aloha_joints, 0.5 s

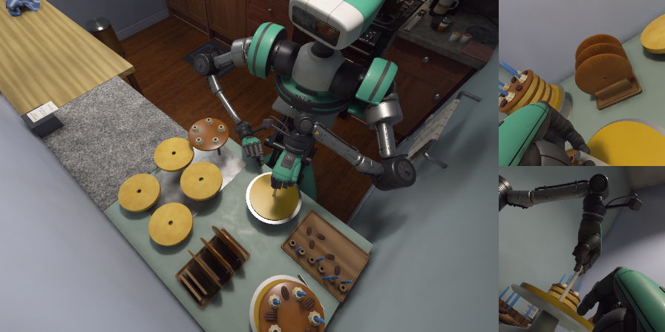R joints 21 67 -74 126 -118 -45 153, 345 -45 73, 63 69 -36, 24 26 93, 16, tips 15 25 125, 15 68 126, 6 43 74, -10 40 66, -22 39 60. L joints 75 36 -62 125 42 -107 73, 455 68 195, 6 3 -100, -100 -7 -7, 0, tips 15 -37 124, 16 -57 125, 7 -45 63, -10 -43 56, -22 -42 51. Torso joints 277. Base. Camera 790 142 887, -44 -24 -87, -50 87 1
[1.316, 0.621, -1.090, 2.179, 0.737, -1.864, 1.278, 0.00, 0.015, -0.037, 0.124, 0.016, -0.057, 0.125, 0.007, -0.045, 0.063, -0.010, -0.043, 0.056, -0.022, -0.042, 0.051, 0.364, 1.163, -1.294, 2.192, -2.063, -0.784, 2.674, 0.16, 0.015, 0.025, 0.125, 0.015, 0.068, 0.126, 0.006, 0.043, 0.074, -0.010, 0.040, 0.066, -0.022, 0.039, 0.060, 0.277, 0.000, 0.000, 0.000]

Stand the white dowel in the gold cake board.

[1.305, 0.627, -1.105, 2.190, 0.712, -1.856, 1.284, 0.00, 0.016, -0.049, 0.120, 0.018, -0.046, 0.121, 0.006, -0.045, 0.063, -0.010, -0.043, 0.056, -0.021, -0.042, 0.051, 0.364, 1.163, -1.294, 2.192, -2.063, -0.783, 2.674, 0.17, 0.015, 0.025, 0.125, 0.015, 0.068, 0.126, 0.006, 0.043, 0.073, -0.010, 0.040, 0.066, -0.021, 0.039, 0.060, 0.277, 0.000, 0.000, 0.000]
